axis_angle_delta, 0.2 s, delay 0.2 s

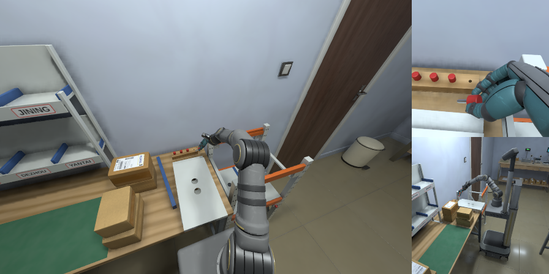R 624 -40 114, 3 63 -77, 92 -32 -23, 12, tips 13 28 105, 17 53 105, 3 52 105. Base. Camera 21 130 711, 73 -25 -63, -33 -94 0

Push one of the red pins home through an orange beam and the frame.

position: -1.1 -1.5 0.2; rotation: 0.64 0.29 -0.72 20.0; gripper: 0.0; thumb: 0.1 0.9 -0.2; index: 0.0 -0.6 -0.2; middle: 0.0 -0.3 -0.1
base: 0.0 0.0 0.0
